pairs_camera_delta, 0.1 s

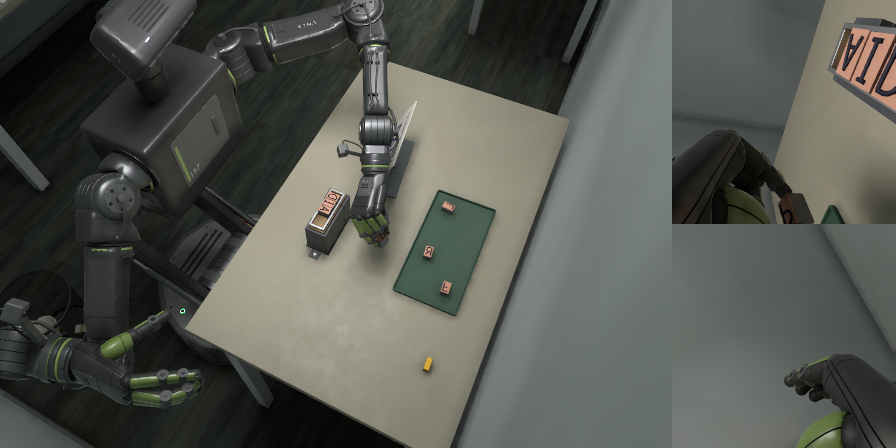R -224 172 736, 85 -31 44, 53 61 -59, 96, tips 15 -12 123, 21 106 124, 4 106 125, -13 107 122, -28 104 102. L 94 26 1121, 43 79 44, 59 -61 52, 13, tips 15 -27 124, 15 -65 126, 7 -44 63, -10 -41 57, -21 -40 52. Base. Camera 1079, -3 -52 -85

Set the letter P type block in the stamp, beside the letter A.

R: position x=+0 y=+0 z=+0 rotation rx=-0.1 ry=+0.0 rz=+0.0 | L: position x=-25 y=-14 z=-4 rotation rx=+4.2 ry=+11.1 rz=+9.8 grip=-13 thumb thumb_x=+1 thumb_y=-12 thumb_z=-3 index index_x=+2 index_y=+12 index_z=-3 middle middle_x=+0 middle_y=+0 middle_z=-1 ring ring_x=+0 ring_y=+0 ring_z=-1 little little_x=+0 little_y=-1 little_z=-1 | base forward=+0 left=+0 turn_left=+0.0
